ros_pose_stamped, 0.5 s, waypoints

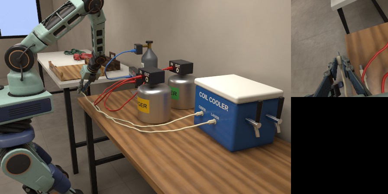R 385 268 101, -15 61 -78, 98 -3 -20, 17. Base. Camera -205 -1123 542, 58 75 -32, 79 -61 -1
pose: {position: {x: 0.3847, y: 0.2676, z: 0.1011}, orientation: {x: -0.698, y: -0.634, z: -0.160, w: 0.291}}
gripper: {position: 0.0166}
base: {forward: 0.0000, left: 0.0000, turn_left: 0.000}

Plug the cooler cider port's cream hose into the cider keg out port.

pose: {position: {x: 0.3346, y: 0.1723, z: 0.1848}, orientation: {x: -0.689, y: -0.636, z: -0.096, w: 0.335}}
gripper: {position: 0.0000}
base: {forward: 0.0000, left: -0.0005, turn_left: 0.000}
